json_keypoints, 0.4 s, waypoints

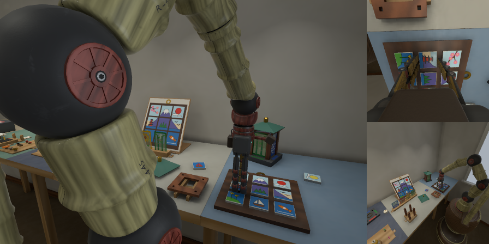R 435 -155 853, 1 -1 -100, 99 -12 1, 56. Base. Camera -169 -130 1210, 93 27 -24, 27 -96 -2
{"arm": {"points": [434.2, -154.3, 973.0, 397.1, -150.4, 852.7, 472.8, -159.7, 853.3]}, "base": [0.0, 0.0, 0.000]}

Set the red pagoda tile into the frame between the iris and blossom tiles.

{"arm": {"points": [434.0, -155.4, 995.3, 386.0, -150.1, 874.5, 485.6, -162.5, 876.1]}, "base": [-0.1, -0.4, 0.000]}
